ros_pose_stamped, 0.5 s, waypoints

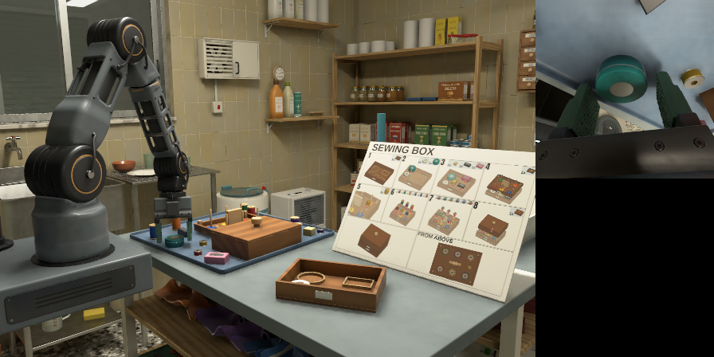R 347 103 30, -9 -15 -98, 86 -51 0, 66. Base. Camera -229 -947 381, 64 75 -17, 76 -65 -2
pose: {position: {x: 0.3467, y: 0.1029, z: 0.0304}, orientation: {x: 0.864, y: 0.495, z: -0.078, w: 0.043}}
gripper: {position: 0.0657}
base: {forward: 0.0000, left: 0.0000, turn_left: 0.000}

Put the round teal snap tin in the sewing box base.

pose: {position: {x: 0.3462, y: 0.1027, z: 0.0303}, orientation: {x: 0.864, y: 0.496, z: -0.078, w: 0.043}}
gripper: {position: 0.0457}
base: {forward: 0.0001, left: 0.0000, turn_left: 0.000}
